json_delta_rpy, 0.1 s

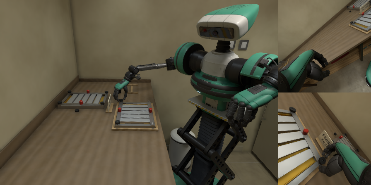R 351 -484 55, 0 -1 -100, 100 -1 0, 34, tips 15 22 124, 23 72 125, 6 71 126, -10 41 63, -21 40 57. L 327 310 284, -1 0 -100, -88 48 1, 16, tips 15 -31 125, 23 -61 126, 7 -62 126, -10 -40 66, -21 -39 59. Base. Camera 844 552 573, -49 -79 -38, -86 52 3

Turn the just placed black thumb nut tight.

{"right": {"rotation": {"roll": -0.1, "pitch": -0.1, "yaw": 10.2}, "grip": 0.35}}
